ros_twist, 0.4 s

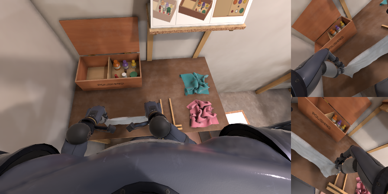R 283 -40 171, 0 0 -100, 100 6 0, 0, tips 15 39 125, 24 51 126, 6 51 126, -10 43 56, -22 42 51. L 286 188 170, 0 0 -100, -100 8 0, 0, tips 14 -34 125, 24 -46 124, 6 -50 126, -10 -43 56, -22 -42 51. Base. Head -6 66. Camera 109 -6 781, 41 -4 -91, -10 -100 0

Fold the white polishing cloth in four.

right_twist: {linear: {x: 0.000, y: 0.000, z: 0.000}, angular: {x: 0.00, y: 0.00, z: 0.00}}
right_gripper: {position: 0.000}
right_thumb: {thumb_x: 0.000, thumb_y: 0.000, thumb_z: 0.000}
right_index: {index_x: 0.000, index_y: 0.000, index_z: 0.000}
right_middle: {middle_x: 0.000, middle_y: 0.000, middle_z: 0.000}
right_ring: {ring_x: 0.000, ring_y: 0.000, ring_z: 0.000}
right_little: {little_x: 0.000, little_y: 0.000, little_z: 0.000}
left_twist: {linear: {x: 0.000, y: 0.000, z: 0.000}, angular: {x: 0.00, y: 0.00, z: 0.00}}
left_gripper: {position: 0.000}
left_thumb: {thumb_x: 0.000, thumb_y: 0.000, thumb_z: 0.000}
left_index: {index_x: 0.000, index_y: 0.000, index_z: 0.000}
left_middle: {middle_x: 0.000, middle_y: 0.000, middle_z: 0.000}
left_ring: {ring_x: 0.000, ring_y: 0.000, ring_z: 0.000}
left_little: {little_x: 0.000, little_y: 0.000, little_z: 0.000}
cmd_vel: {linear: {x: 0.000, y: 0.000}, angular: {z: 0.000}}
head: {pan: 0.00, tilt: 0.00}
